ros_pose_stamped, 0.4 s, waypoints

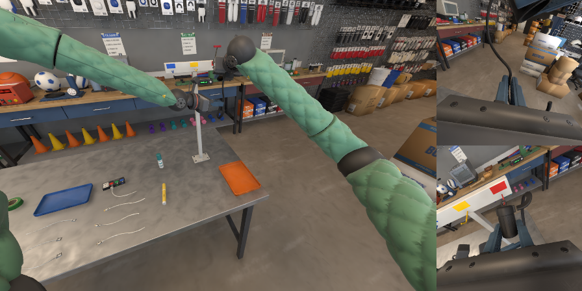R 872 187 501, 73 47 -50, 47 -87 -15, 31. L 865 187 383, 69 -68 -25, -70 -71 0, 7. Camera 151 25 655, 80 19 -57, 23 -97 0
right_pose: {position: {x: 0.8723, y: 0.1865, z: 0.5010}, orientation: {x: -0.848, y: -0.175, z: -0.466, w: 0.182}}
right_gripper: {position: 0.0309}
left_pose: {position: {x: 0.8648, y: 0.1865, z: 0.3827}, orientation: {x: 0.733, y: -0.298, z: 0.565, w: 0.232}}
left_gripper: {position: 0.0072}

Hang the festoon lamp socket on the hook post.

right_pose: {position: {x: 0.8777, y: 0.1900, z: 0.4930}, orientation: {x: -0.848, y: -0.175, z: -0.467, w: 0.182}}
right_gripper: {position: 0.0264}
left_pose: {position: {x: 0.8652, y: 0.1870, z: 0.3831}, orientation: {x: 0.733, y: -0.300, z: 0.564, w: 0.233}}
left_gripper: {position: 0.0044}
